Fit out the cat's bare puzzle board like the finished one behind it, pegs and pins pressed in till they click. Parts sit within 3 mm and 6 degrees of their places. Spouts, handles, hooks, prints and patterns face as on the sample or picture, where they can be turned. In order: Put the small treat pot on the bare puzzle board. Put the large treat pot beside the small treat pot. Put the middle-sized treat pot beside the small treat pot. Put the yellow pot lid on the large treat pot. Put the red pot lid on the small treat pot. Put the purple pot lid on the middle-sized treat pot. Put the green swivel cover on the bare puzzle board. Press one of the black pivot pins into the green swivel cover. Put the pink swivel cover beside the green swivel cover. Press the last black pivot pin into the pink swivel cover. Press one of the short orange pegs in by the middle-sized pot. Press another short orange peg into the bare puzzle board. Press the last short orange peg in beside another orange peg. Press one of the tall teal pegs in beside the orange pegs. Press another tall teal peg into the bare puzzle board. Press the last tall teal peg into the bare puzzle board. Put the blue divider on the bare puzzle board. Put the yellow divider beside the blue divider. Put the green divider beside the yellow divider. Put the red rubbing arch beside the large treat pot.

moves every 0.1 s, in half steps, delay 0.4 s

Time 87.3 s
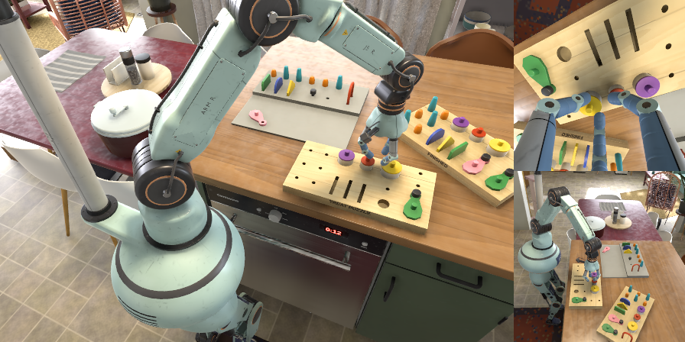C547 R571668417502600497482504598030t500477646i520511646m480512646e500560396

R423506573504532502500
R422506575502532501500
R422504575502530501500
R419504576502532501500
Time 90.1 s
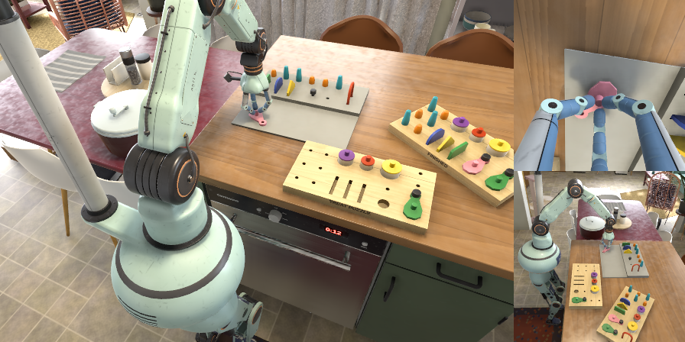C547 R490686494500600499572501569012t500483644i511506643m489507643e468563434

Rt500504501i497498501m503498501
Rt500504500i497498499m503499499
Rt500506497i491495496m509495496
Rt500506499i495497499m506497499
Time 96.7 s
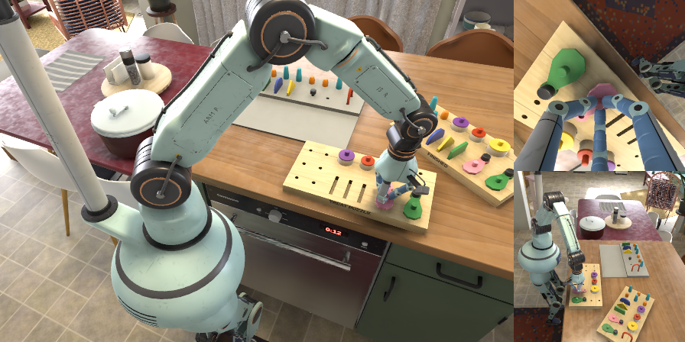C547 R575681391499600500402499518009t500488646i511507646m489508646e507563386

hold
Rt500502499i496498498m504498498
Rt500499500i499500500m501500500
Rt500498500i502501500m498501500
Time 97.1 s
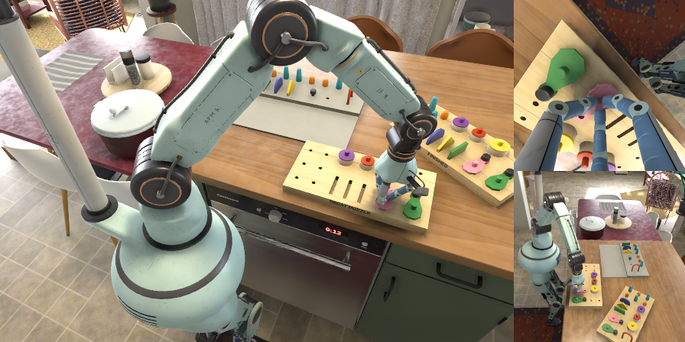C547 R575682391499600500402499518009t500488646i511507646m489508646e507563386

Rt500496500i504502500m496502500
Rt500490500i509505500m490505500
Ri509505500
Rt500493500m494503500
hold
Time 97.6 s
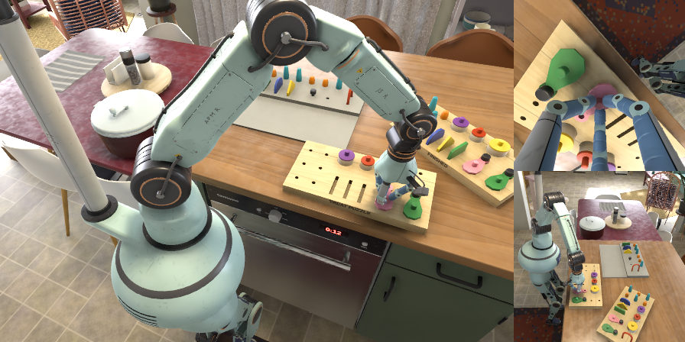C547 R575682391499600500402499518013t500486646i512508646m488508647e507563386

R500490500m499500500
R499476502
R495462515
R489456539500502500500
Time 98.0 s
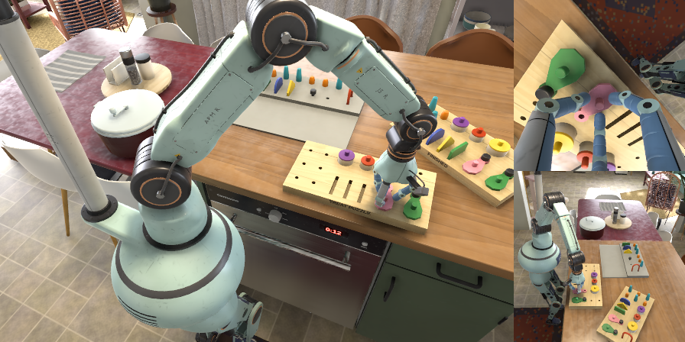C547 R575682391499600500402499518032t500476646i521513646m479513647e507563386

R482460567500506500500
R478472589500512500500
R474484601500516500500
R474492606502520501500
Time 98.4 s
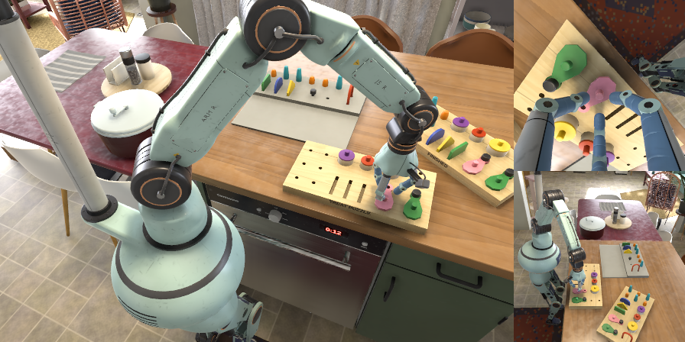C547 R574675394499600500402499518034t500475646i522513646m479513646e505561386

R473496607502524501500
R471498606502524501500
R472498605502524501500
R473498603500524500500
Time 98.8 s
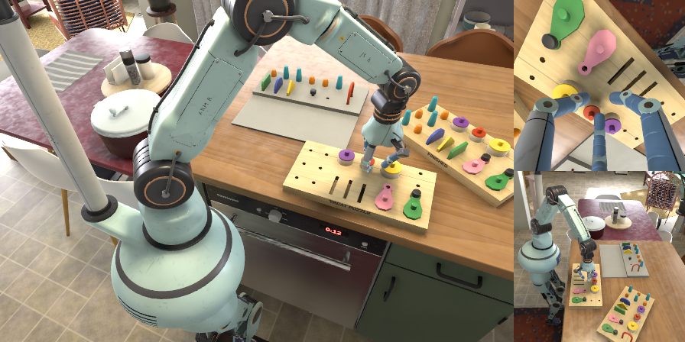C547 R569670413500600500404500527034t500475646i522513646m479513646e499558393

R473498607500526500500
R473498607502526501500
R474498606502524501500
R471498606502524501500
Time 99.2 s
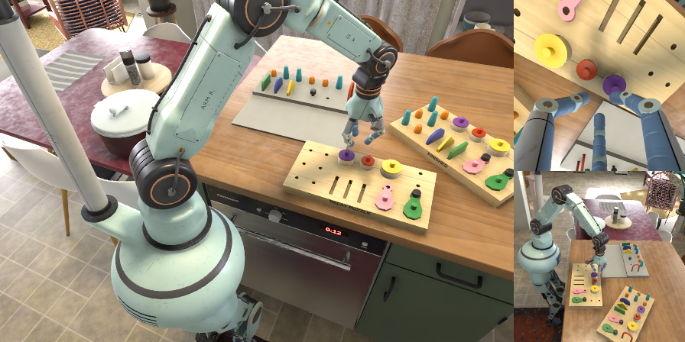C547 R563669437500600500411500545034t500475646i522513646m479513646e496559403

R473498607502526501500
R474498606500526500500
R473498607500524500500
R472498605503524499500
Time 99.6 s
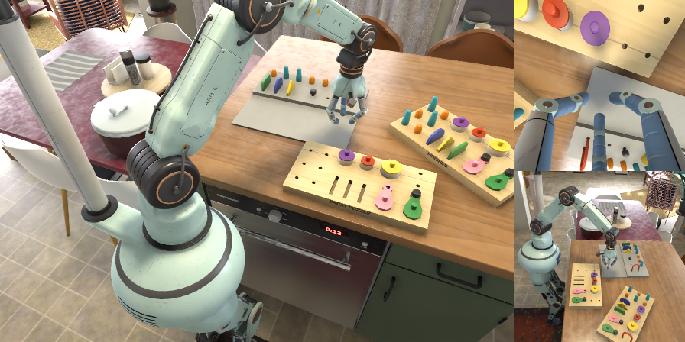C547 R557669460499600499421500561034t500475646i522513646m479513646e495563413

R472500605503524499500
R474504606500522500500
R475514604500520500500
R474528601502516501500
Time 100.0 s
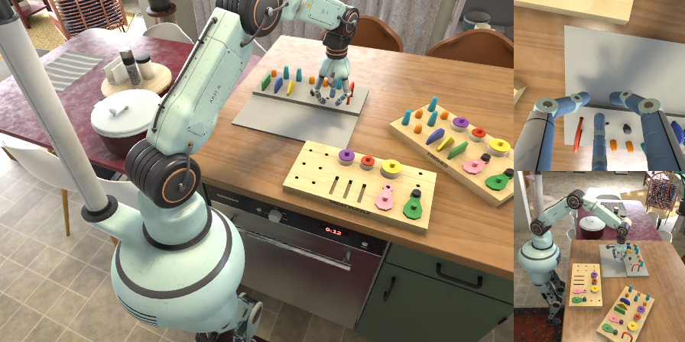C547 R550668484499600499434500575034t500475646i522513646m479513646e494570425

R478542583502510501500
R488556555503506499500
R496556527
R497546510
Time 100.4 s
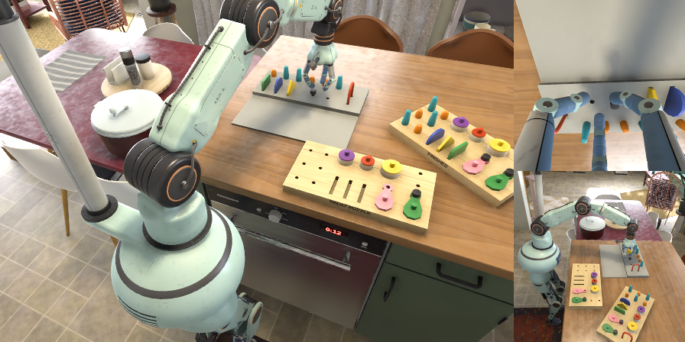C547 R544670506500600499447501585034t500475646i522513646m479513646e493583438

R500526500
R501510498500500500500
hold
hold
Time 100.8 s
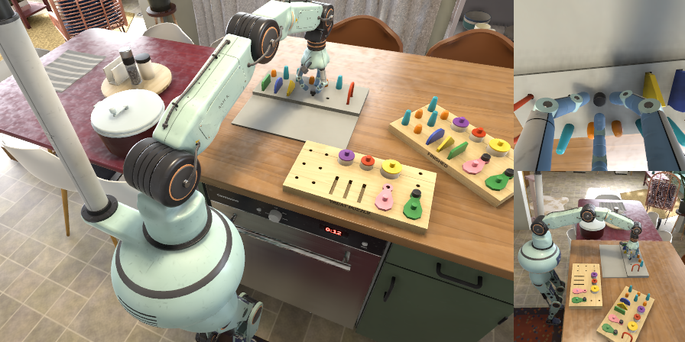C547 R542682517500600499450500587034t500475646i522513646m479513646e494598447

Rt500504500i496497500m505497500
Rt500502501i499499500m501499500
Rt500503499i495497498m506496498
Rt500504500i496498500m504497500
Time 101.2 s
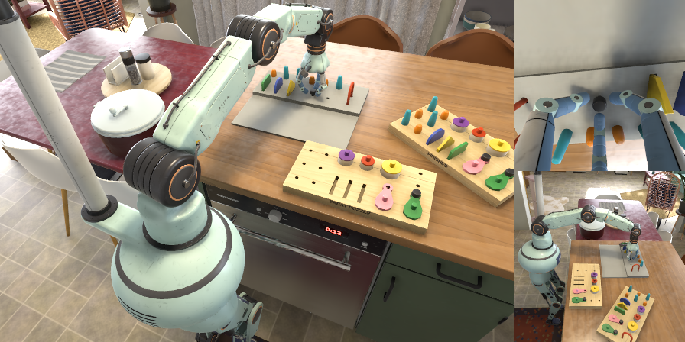C547 R542684517500600499450500587034t500475646i522513646m479513646e494599447

Ri497498501
Rt500503501i498499501m503499501
Rt500504500i497498500m503499500
Rt500501500i499499500m501499500
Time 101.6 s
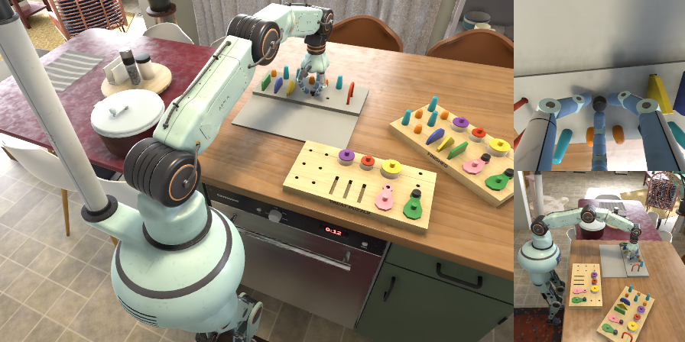C547 R542684517500600499450500587026t500478646i518511645m483510646e494599447

Rt500503498i495497497m505497497
Rt500505497i492495495m508495495
Ri492496496m508496496
R500498500i493496497
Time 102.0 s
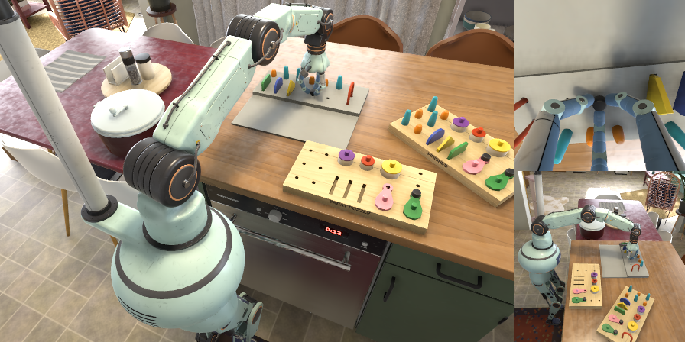C547 R542684517500600499450500587019t500483647i516509647m486508647e494599447

R500492500
R500480500
R501466498
R506448483
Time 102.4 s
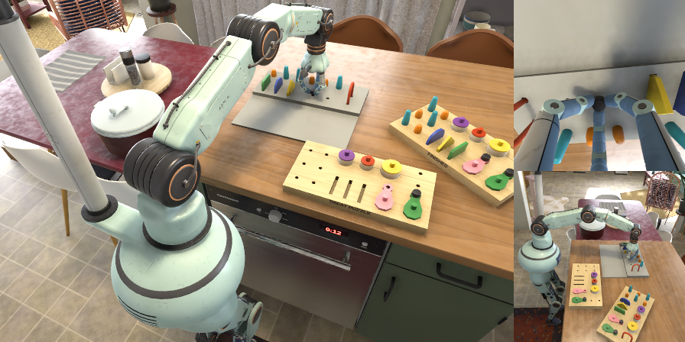C547 R542684517500600499450500587017t500483646i515508646m486507646e494599447

R513440462500502500500
R521444432500506500500
R527462411500510500500
R533474398500512500500
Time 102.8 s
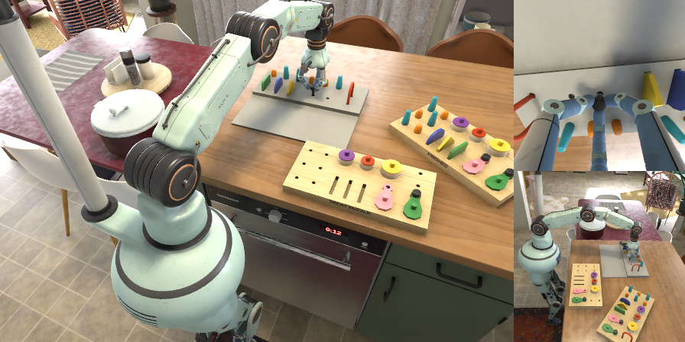C547 R542679516500600500450500587017t500483646i515508646m486507646e494597446

R534486396499514502500
R535492394499516502500
R534494396498516499500
R532494395498516499500
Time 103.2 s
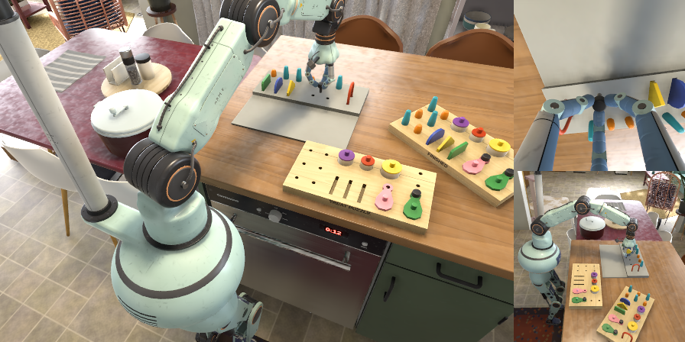C547 R547668500500600500455500589017t500483646i515508646m486507646e493582437

R531496397497516501500
R534496396499516502500
R535496394500516500500
R535494394498516499500
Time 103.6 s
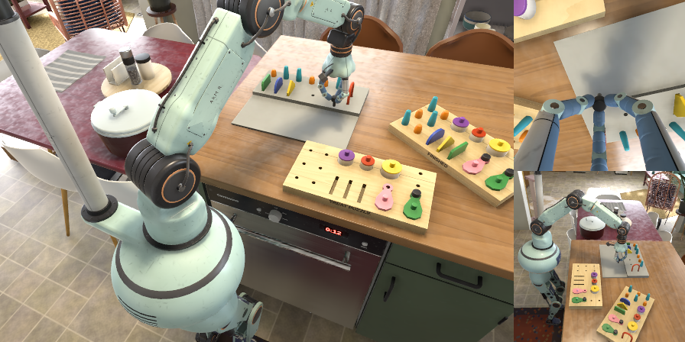C547 R554666480500600500464500593017t500483646i515508646m487507646e495570424

R534494396498516499500
R533496398498516499500
R534496396498516499500
R534496396497516501500
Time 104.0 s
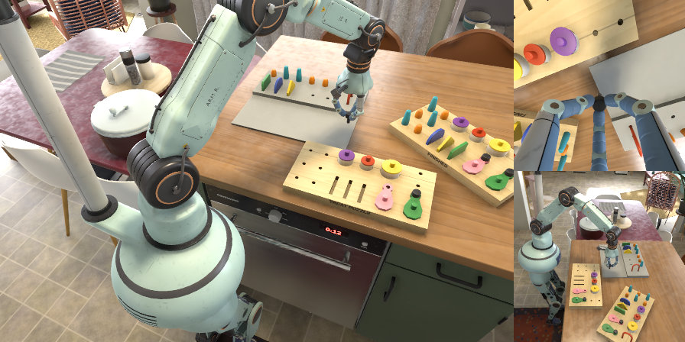C547 R562665454499600501478499597017t500483646i515508646m487507646e496564413

R534496396499516502500
R534502396500514500500
R533508398498510499500
R529518416498506499500
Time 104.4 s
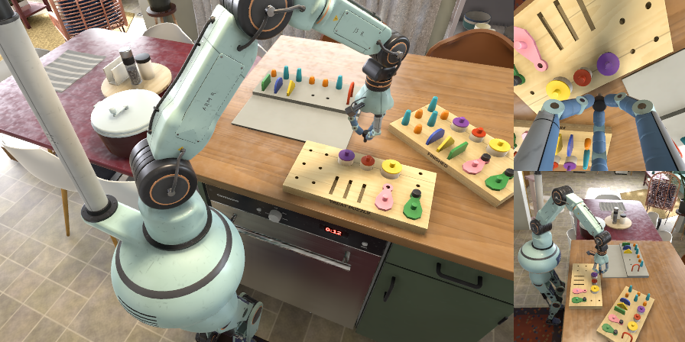C547 R570664431500600500490500599017t500483646i515508646m487507646e498560403

R523526436498504499500
R513530462
R506528483
R502518496
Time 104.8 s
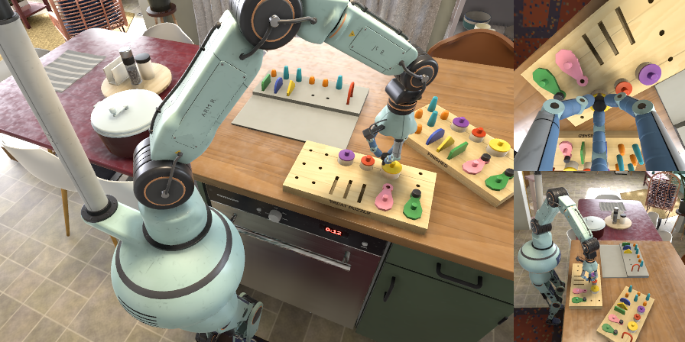C547 R577665409499600500499500600017t500483646i515508646m487507646e501560393

hold
hold
hold
R499508502498500504500t500510496i487492493m514494493
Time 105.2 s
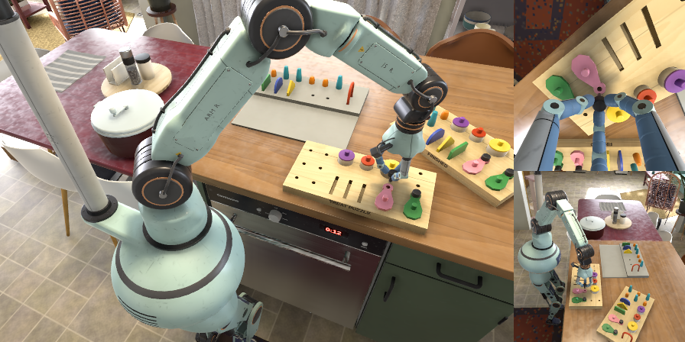C547 R580671401499600500500500600017t500483646i515508646m487507646e505562390

R499518502495500506500t500517491i478487486m522489486
R502522501496500504500t500519489i475485482m525487482
R500520500498500504500
R500516500
R500514500t500518490m524487483
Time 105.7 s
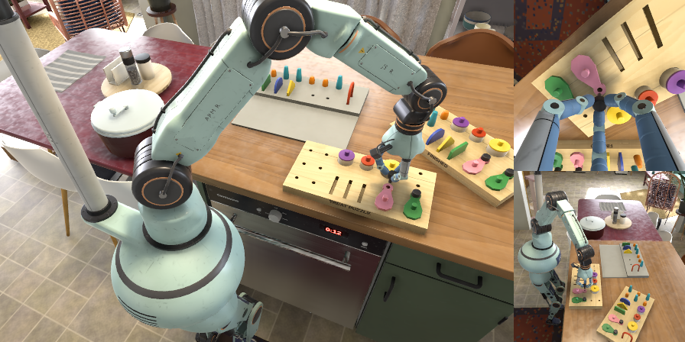C547 R579672402498600499500501600016t500484645i515508646m487507646e506563390

R500512500
R502508501
R503510499
R501512498
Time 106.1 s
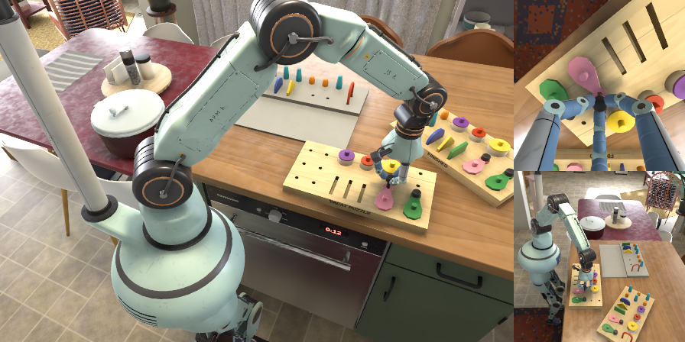C547 R579676402496600497500503600014t500485645i514508645m488507645e509566391

R500510500
hold
hold
hold
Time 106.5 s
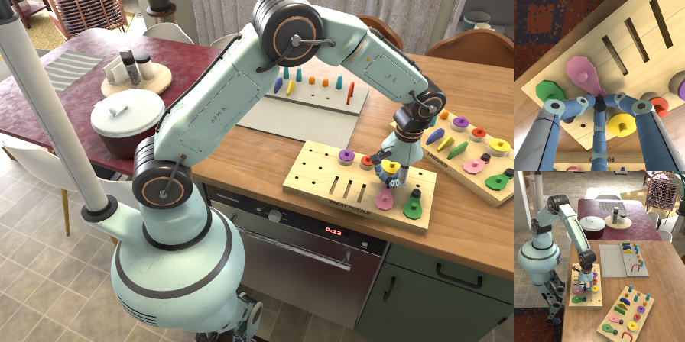C547 R580679402495600497500503600014t500485645i514508645m488507645e510567391

R498510499t500522487i470484477m528484478
R500516500t500529480i463479466m536479467
R500518500t500530479i462478464m537479465
R500518500t500530479m537479464
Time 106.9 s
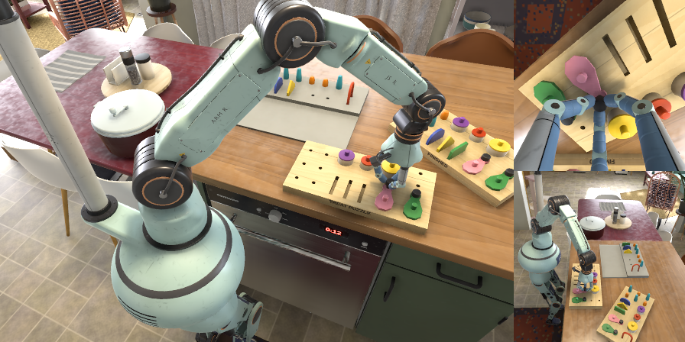C547 R580680402496600497500503600014t500485645i514508645m488507645e511568391

R498522499
R500526500
R500526500
R500526500
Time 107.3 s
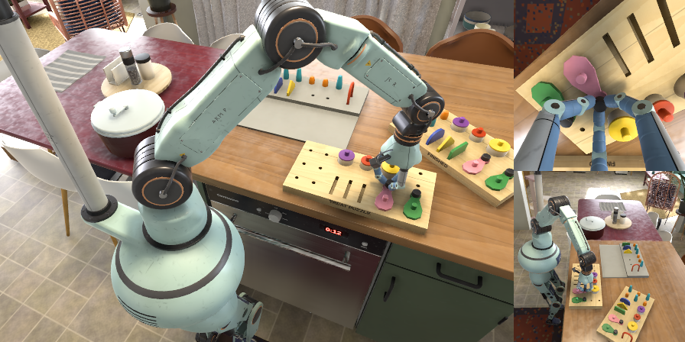C547 R580681402496600497500503600013t500485644i514508645m488507645e511568392

R500528500
hold
R500522500
R500514500
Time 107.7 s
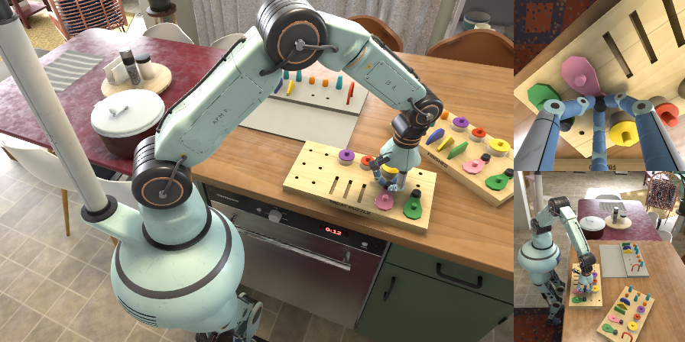C547 R580683402496600497500503600013t500485644i514508644m488506644e512569392

R500508500
R500500500
hold
R500500500
hold
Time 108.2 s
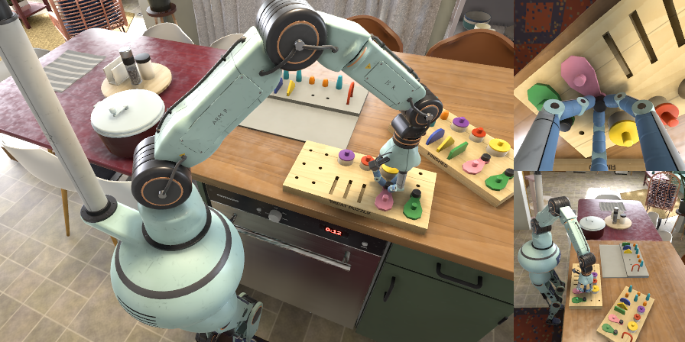C547 R580683402496600497500503600013t500485644i514508644m488506644e512569392

hold
Rt500517491i478487486m522488486
Rt500501500i499500500m501500500
Rt500498500i501501500m498501500
Rt500496500i503502500m497502500
Rt500497499m498501499
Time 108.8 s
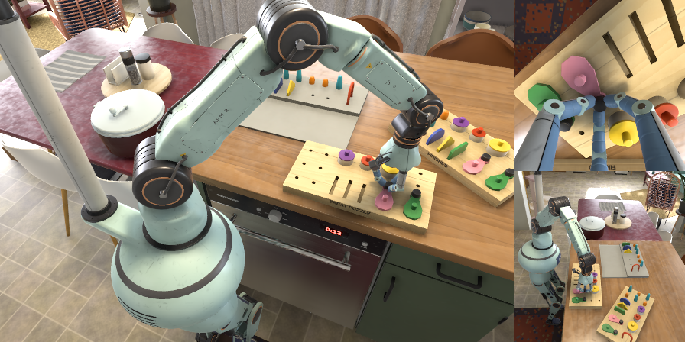C547 R580683402496600497500503600013t500485644i514508645m488506644e512569392

hold
Rt500499500i501501500m497502500
Rt500498501i502501500m496503501
R500492500t500497502i503502501m496503502
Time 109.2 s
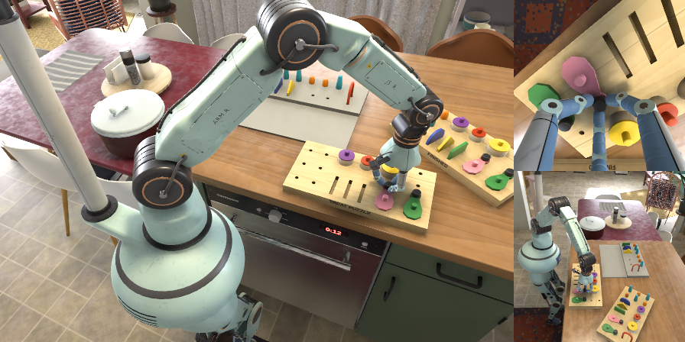C547 R580683402496600497500503600020t500481645i517509645m485508645e512569392

R500476500t500497502m497502502
R498460508i502501501
R494446521500498500500t500498500m498501500
R490444547501496498500t500499500
R485456575501494498500
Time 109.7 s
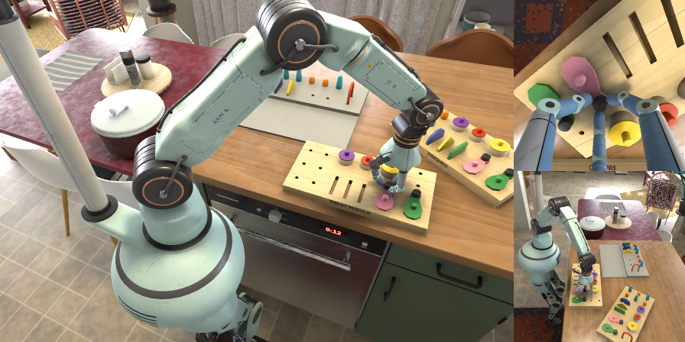C547 R580682402496600497500503600027t500478645i519511646m481511645e512569392

R481472596502490496500
R481488600504486496500
R480496602504482496500
R479500604505480494500
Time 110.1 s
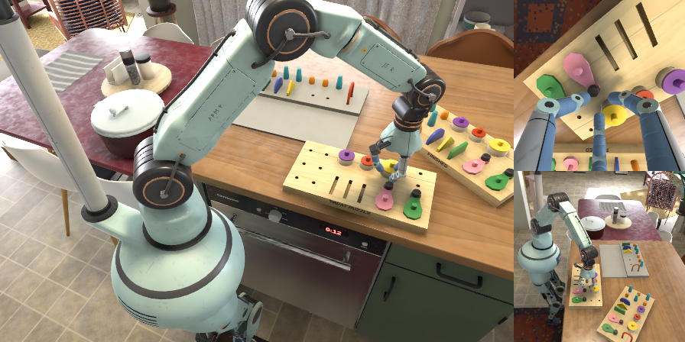C547 R579672407496600497499503600032t500476646i521512646m479512646e507564393

R479502604507482495500
R478504601507482495500
R479504604505480494500
R479504604505480494500
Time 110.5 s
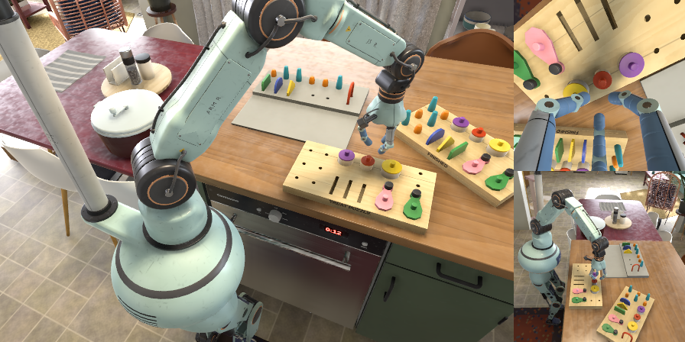C547 R575668428500600499488501599032t500476647i521512646m479512646e502563401

R479504604507482495500
R479502604507482495500
R480502602505480494500
R480504602506480492500
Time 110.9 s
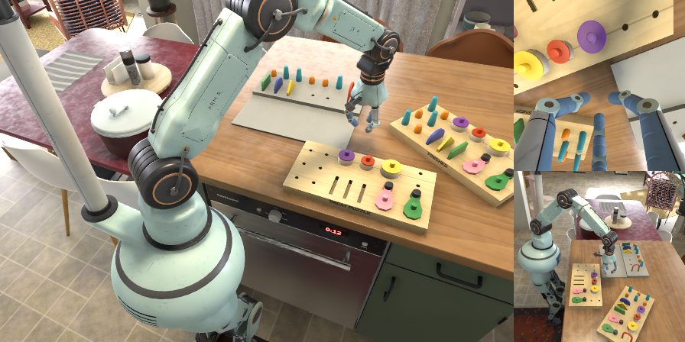C547 R570668451504600503474498597032t500476647i521512646m479512646e500565410

R479504604508482493500
R480502602507482495500
R480504602505482494500
R480504602505480494500
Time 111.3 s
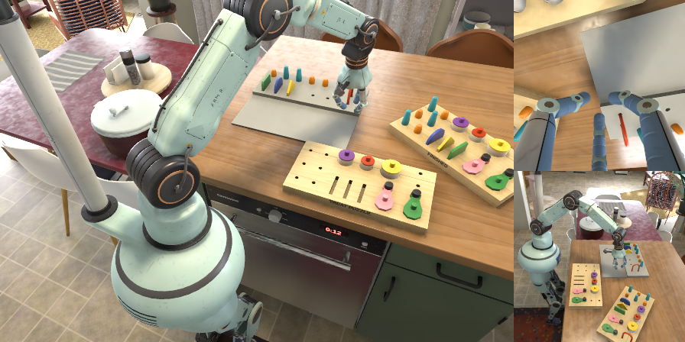C547 R565669474508599508460496592032t500476647i521512646m479512646e498570420

R480506602507482495500
R482508603507484495500
R480516602504488496500
R482528598504492497500
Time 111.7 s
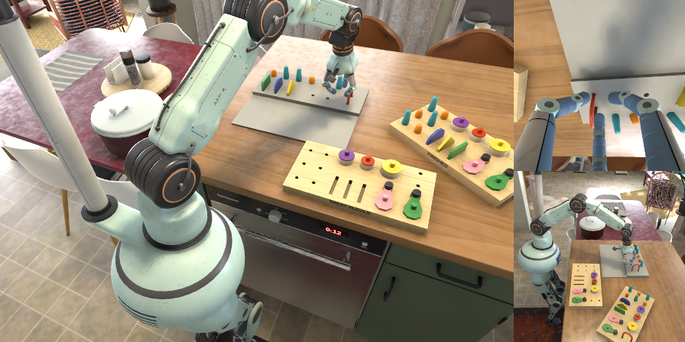C547 R561670497511599513448495585032t500476647i521512646m479512646e497577430

R486542578504494497500
R494556544
R499554515
R500542504
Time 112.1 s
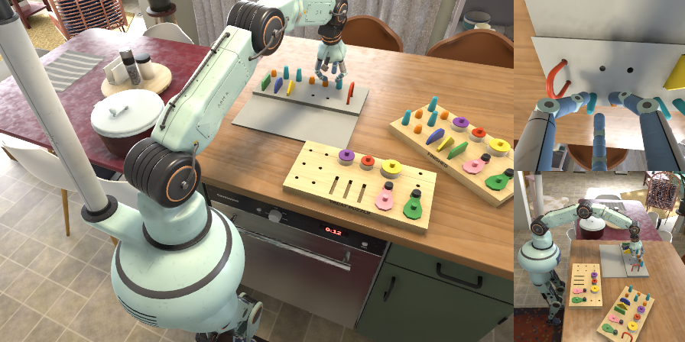C547 R557672520513598518438494578032t500476647i521512646m479512646e496591441

R500524500
R502510501
hold
hold
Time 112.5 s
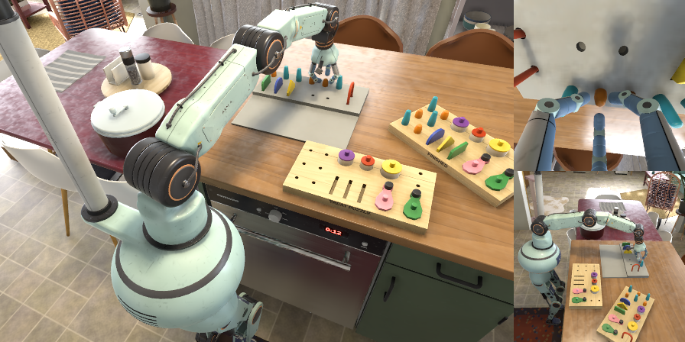C547 R554683531513597519435494576032t500476647i521512646m479512646e496607448

Rt500505500i497498500m504498500
hold
R500504500t500505500i497498500
R500502500t500504500i497498500m504498500
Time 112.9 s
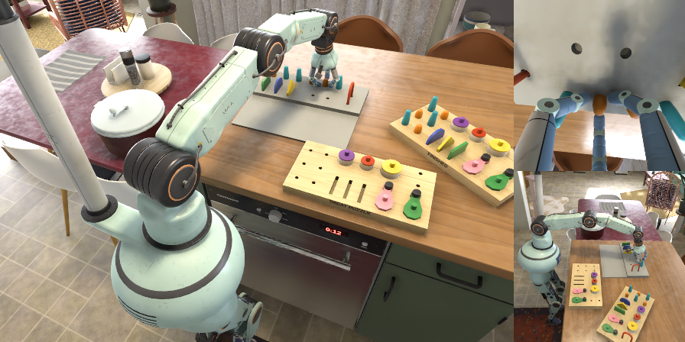C547 R554686531513597520435494576032t500476647i520512646m479512646e497608449

Rt500504499i497498499m504498499
Rt500513494i484491492m516490492
Rt500517491i479488488m521488487
Rt500515492i482489489m519489488
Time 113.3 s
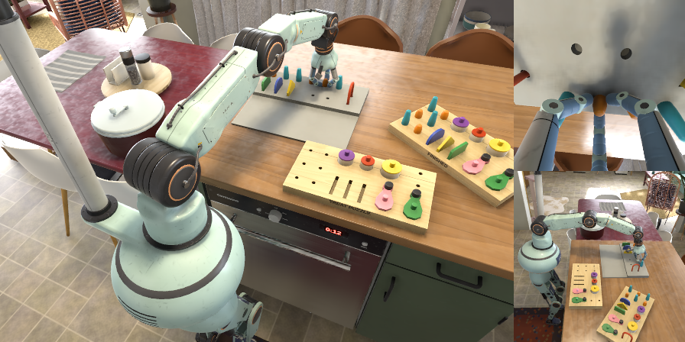C547 R554686531513597520435494576023t500481647i517510646m482510646e497608449

Rt500513493i484491491m517491490
Rt500513494i485491491m516491491
Rt500512494
hold
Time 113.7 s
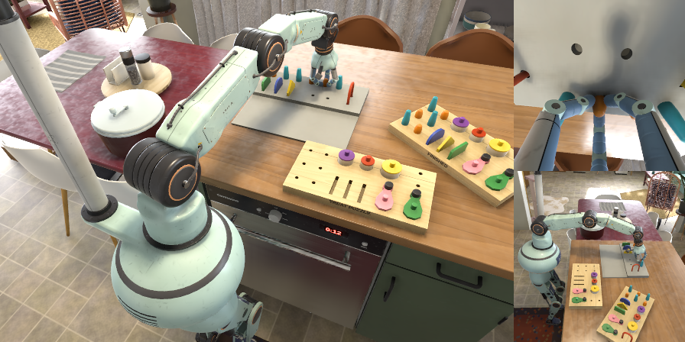C547 R555686531513597519435494576016t500484646i514508645m485508645e497608449

Ri486492492m515492491
R500498500m515492492
R500494500
R500480500
R500468496
R498456477
R493454452500504500500
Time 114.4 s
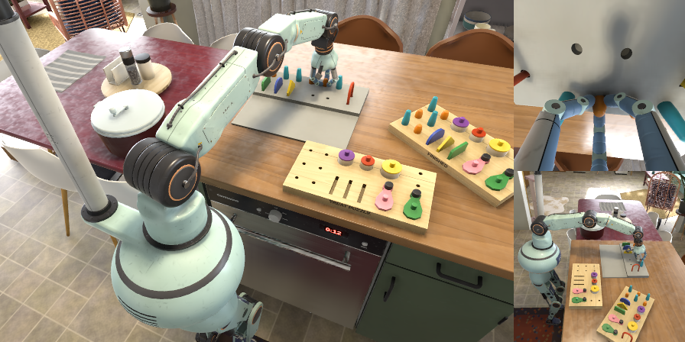C547 R555686531513597519435494576016t500484646i514508645m485508645e497608449

R490462426499508502500
R488474404497512501500t500513494i485491491m516491491
R486484394497516501500i484490490m517490490
R485490392498520504500
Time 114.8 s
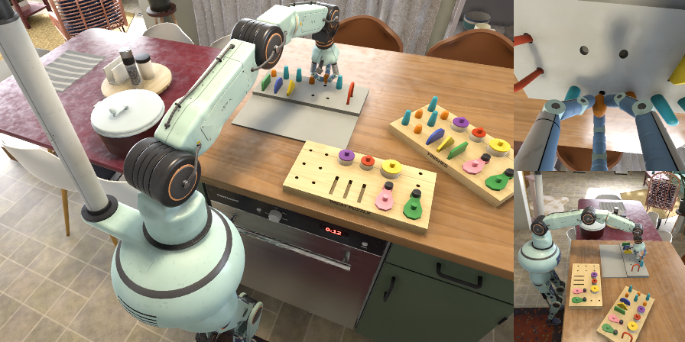C547 R554678528514597520436494576016t500484646i514508645m485508646e496602447

R486496394498520504500
R486496394496520503500i485491491m516491490
R486496394496520503500
R486496394496520503500
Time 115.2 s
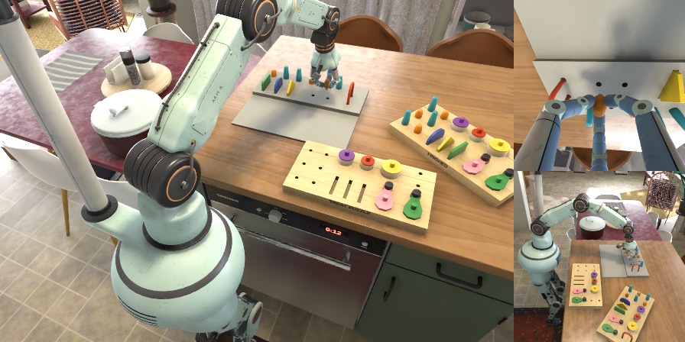C547 R552673507515597518444494583016t500484646i514508645m485508645e492579435

R486498394496520503500t500512494m515492492
R488498395496520503500
R488498395496520503500
R488498395496520503500
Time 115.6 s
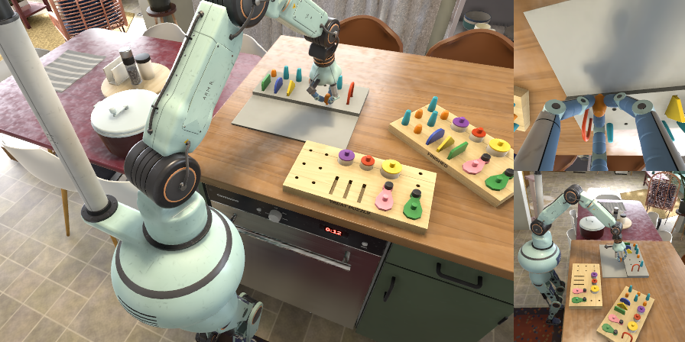C547 R549672484516598515457493590016t500484646i514508645m485508645e488564423

R487504397496518503500
R488510400496516503500
R490520417497512501500
R493528438
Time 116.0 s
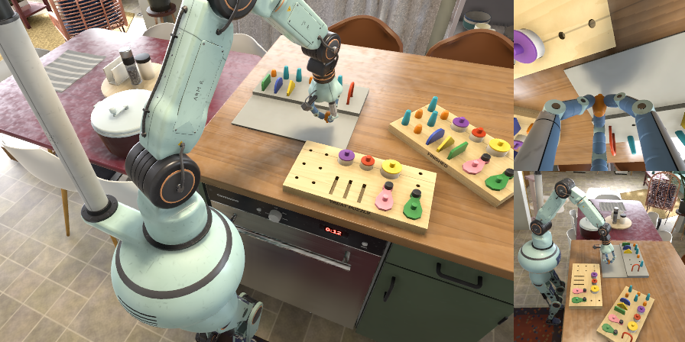C547 R546671461517598511472494596016t500484646i514508645m485508645e483555411

R496530464499502502500
R499526484
R502516496
R500506500
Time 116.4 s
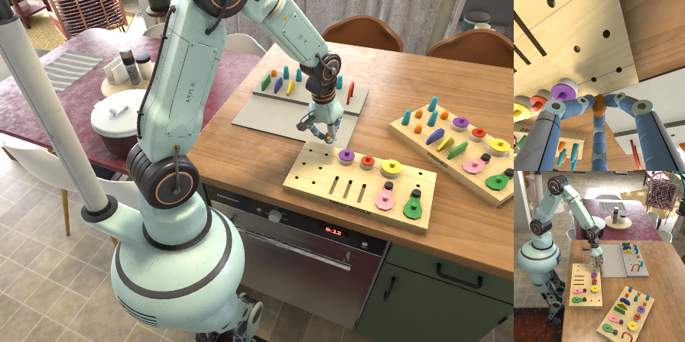C547 R544674441517598508482495598016t500484646i514508645m485508645e481550403

hold
hold
R500504500499500497500
R500508500497500496500
